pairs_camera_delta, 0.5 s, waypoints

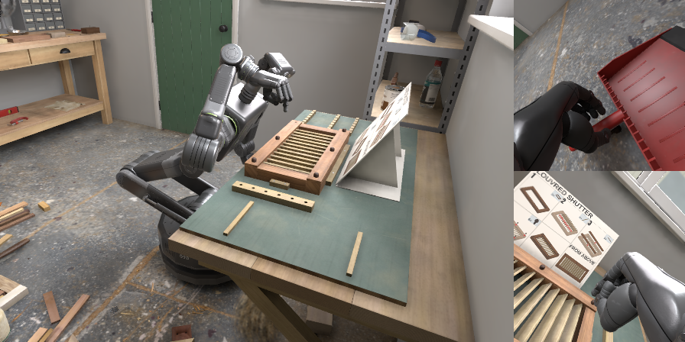R 86 -194 1078, 35 88 32, 88 -19 -43, 0, tips 21 44 80, 17 48 125, 6 43 74, -10 40 66, -22 39 59. L 61 267 2194, -6 91 41, -10 41 -91, 24, tips 15 -28 124, 21 -67 125, 4 -69 125, -12 -70 122, -27 -72 110. Base. Camera 1333, 5 -88 -47

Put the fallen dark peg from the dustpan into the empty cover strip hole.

R: position x=+0 y=+0 z=+0 thumb thumb_x=-1 thumb_y=+0 thumb_z=+0 index index_x=+0 index_y=+0 index_z=+0 middle middle_x=+0 middle_y=+0 middle_z=+0 ring ring_x=+0 ring_y=+0 ring_z=+0 little little_x=+0 little_y=+0 little_z=+0 | L: position x=-4 y=+48 z=+21 rotation rx=+0.5 ry=-0.2 rz=+0.1 grip=+5 thumb thumb_x=+0 thumb_y=+4 thumb_z=+1 index index_x=+0 index_y=-2 index_z=+0 middle middle_x=+0 middle_y=+1 middle_z=+0 ring ring_x=+0 ring_y=+0 ring_z=+0 little little_x=+0 little_y=+0 little_z=+0 | base forward=+0 left=+0 turn_left=+0.0
